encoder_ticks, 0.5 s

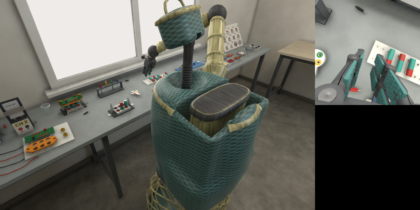R joints 145 39 26 117 94 40 59, 752 -260 985, 45 2 -89, 8 -100 1, 25. Torso joints 565. Base. Camera -427 508 1637, 66 -48 -58, -61 -79 -3
3703,2488,2345,3381,3117,2501,2716,25,565,0,0,2048

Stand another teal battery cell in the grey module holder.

3662,2579,2293,3404,2680,2472,3053,25,566,0,0,2048
